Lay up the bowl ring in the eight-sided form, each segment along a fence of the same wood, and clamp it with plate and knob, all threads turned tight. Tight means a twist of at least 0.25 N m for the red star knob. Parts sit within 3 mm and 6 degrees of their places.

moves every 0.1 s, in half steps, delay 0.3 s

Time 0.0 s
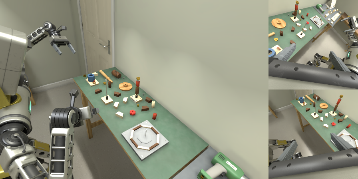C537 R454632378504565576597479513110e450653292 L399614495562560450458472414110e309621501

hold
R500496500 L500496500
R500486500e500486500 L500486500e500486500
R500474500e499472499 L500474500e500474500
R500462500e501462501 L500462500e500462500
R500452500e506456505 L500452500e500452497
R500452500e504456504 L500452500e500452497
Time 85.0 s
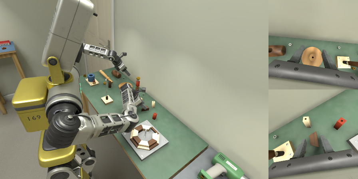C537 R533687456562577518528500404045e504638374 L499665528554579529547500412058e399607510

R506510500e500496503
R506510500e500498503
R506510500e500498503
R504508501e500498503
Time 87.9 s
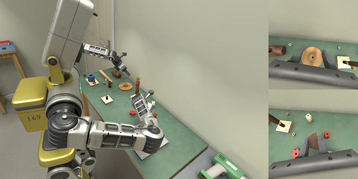C537 R535677438532577555587500450027e525621338 L499665528554579529547500412058e399607510

R502492463500464500500
R502496463500464500500
R503500462499464499500
R506502462499464499500
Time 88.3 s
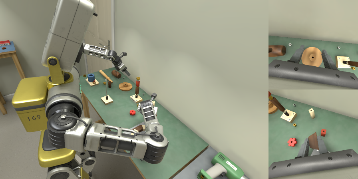C537 R536677430515577562597500475027e526616327 L499665528554579529547500412058e399607510

R506502462500464500500
R506506462500464500500
R506506462500464500500
R504506463500464500500
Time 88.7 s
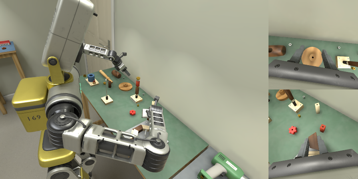C537 R537676421499577564600500502027e525614319 L499665528554579529547500412058e399607510

R506506462500464500500
R506508462500462500500
R507508460500462500500
R507508463500464500500
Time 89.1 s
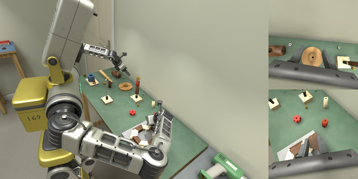C537 R539678413481577561596500529027e523618314 L499665528554579529547500412058e399607510

R507506466500468500500
R505504480500482500500
R501502493
hold
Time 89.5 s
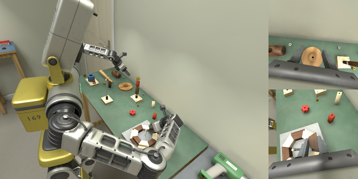C537 R540679404465576554584500554027e523622314 L499665528554579529547500412058e399607510

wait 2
R499504501500498497500
R497508503498498496500
R497510503
R499510501
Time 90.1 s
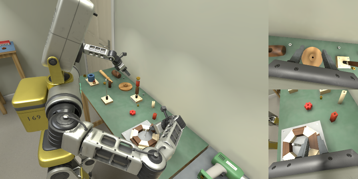C537 R541679402462576552582500558027e523622315 L499665528554579529547500412058e399607510

R500512500
R500512500
R499510499
R497510497
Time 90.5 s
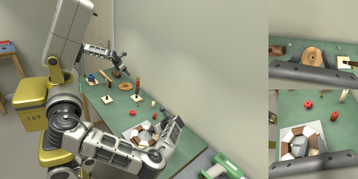C537 R540681403463577552581499559027e523623315 L499665528554579529547500412058e399607510

R497510497
R500510500
R501510501
R501510501
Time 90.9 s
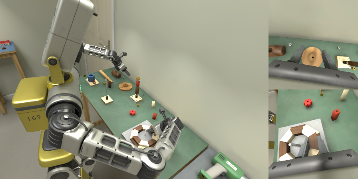C537 R540684403463577552581499559027e522624315 L499665528554579529547500412058e399607510

R500508500
R500508500
hold
R501502499
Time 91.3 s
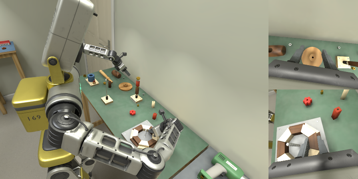C537 R540686403463577552581499559027e522625316 L499665528554579529547500412058e399607510

hold
hold
R500502500499500499510
R500502500499500499509
hold
